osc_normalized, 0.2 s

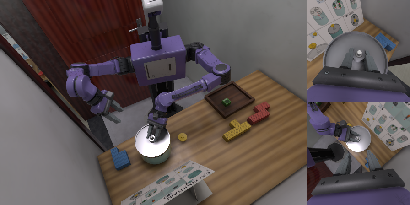R 536 -238 374, 11 42 -90, 97 -25 1, 48. L 557 -125 141, 63 -47 -62, -60 -80 -1, 33. Base. Camera 976 -56 983, -61 -3 -79, 14 98 -14

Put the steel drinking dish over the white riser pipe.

[0.000, 0.000, 0.000, 0.000, 0.000, 0.000, -0.03, 0.001, 0.000, -0.028, 0.000, 0.000, 0.000, 0.47, 0.000, 0.000, 0.000]
